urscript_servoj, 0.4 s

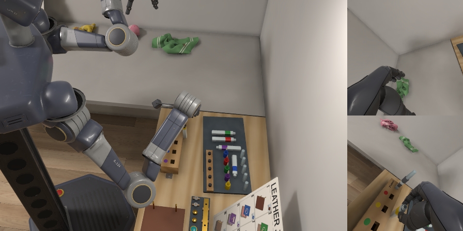R joints 44 46 -55 99 62 -88 -27, 484 -136 111, 0 0 -100, 52 86 0, 5, tips 15 33 124, 15 61 125, 7 45 63, -10 42 56, -22 42 51. L joints -32 100 49 98 -70 -113 -56, 478 263 381, 0 0 -100, -100 0 0, 96, tips 15 12 123, 21 -106 124, 4 -106 125, -13 -107 122, -28 -104 102. Torso joints 510. Base. Camera 97 -908 1041, 28 63 -72, 91 -40 0
servoj([0.7649, 0.7970, -0.9566, 1.7244, 1.0786, -1.5402, -0.4799]) # right
rq_move(241) # right
set_thumb([0.015, 0.033, 0.124]) # right
set_index([0.015, 0.061, 0.125]) # right
set_middle([0.007, 0.045, 0.063]) # right
set_ring([-0.010, 0.042, 0.056]) # right
set_little([-0.022, 0.042, 0.051]) # right
servoj([-0.5583, 1.7494, 0.8538, 1.7138, -1.2271, -1.9636, -0.9818]) # left
rq_move(0) # left
set_thumb([0.015, 0.012, 0.123]) # left
set_index([0.021, -0.106, 0.124]) # left
set_middle([0.004, -0.106, 0.125]) # left
set_ring([-0.013, -0.107, 0.122]) # left
set_little([-0.028, -0.104, 0.102]) # left
set_torso([0.510])
set_base([0.000, 0.000, 0.0000])

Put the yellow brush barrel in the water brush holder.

servoj([0.7574, 0.8386, -0.9456, 1.7926, 1.1118, -1.5862, -0.3917]) # right
rq_move(255) # right
set_thumb([0.016, 0.042, 0.121]) # right
set_index([0.017, 0.051, 0.121]) # right
set_middle([0.006, 0.045, 0.063]) # right
set_ring([-0.010, 0.043, 0.056]) # right
set_little([-0.021, 0.042, 0.051]) # right
set_base([0.000, 0.000, -0.0001])
